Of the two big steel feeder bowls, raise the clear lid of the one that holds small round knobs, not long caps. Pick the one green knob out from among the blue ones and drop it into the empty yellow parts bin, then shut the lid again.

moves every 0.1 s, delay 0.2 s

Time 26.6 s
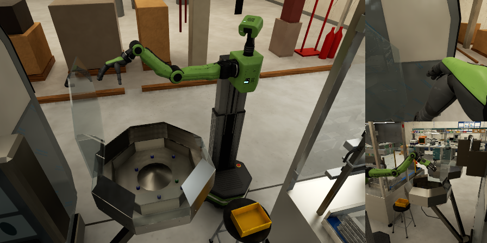C538 R406643524481583448402489519096t515488623i521605624m504607625r488607622e489655569

R532523463507490490500
R530524462507490491500
R528524462506489492500
R528524462506489493500
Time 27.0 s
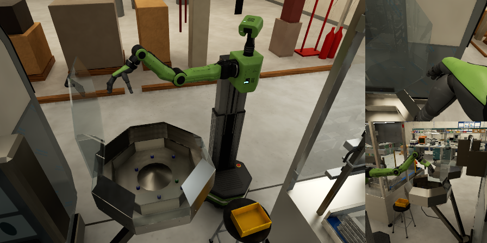C538 R421653510501590457400504506096t515488623i521605624m504607625r488607622e493656561

R528525462506490494500
R529525462506490495500
R529525463506490496500
R530526464506490497500
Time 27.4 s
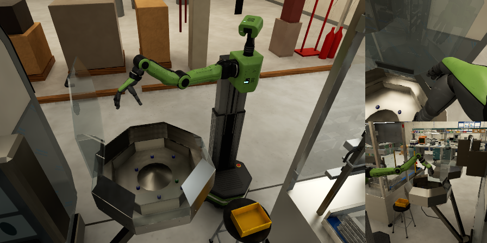C538 R433664494516593467401514491096t515488623i521605624m504607625r488607622e498656552

R530527465506490497500
R531528466505489497500
R532528467505489498500
R533528468505490499500
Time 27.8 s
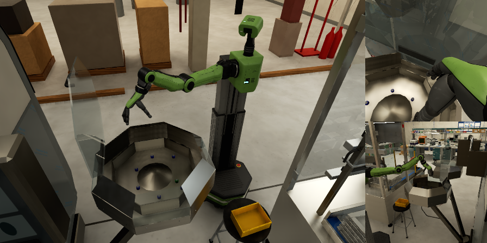C538 R446675479525594478405520478096t515488623i521605624m504607625r488607622e504657544

R533529469505490500500
R533529470504490501500
R534530471504490501500
R534531473504490501500
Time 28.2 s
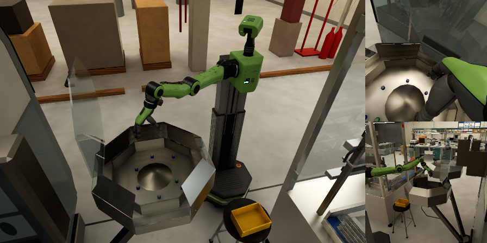C538 R462690464528595491410523463096t515488623i521605624m504607625r488607622e513659535

R533533474503490502500
R532535476503490502500
R528538479502492502500
R523540484501494502500
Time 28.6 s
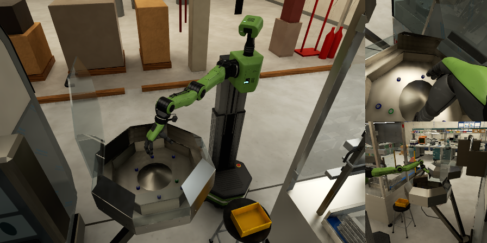C538 R476704454527596500416523451096t515488623i521605624m504607625r488607622e521663529

R515537490501497501500
R508531496501499501500
R503523498500500501500
R501515500
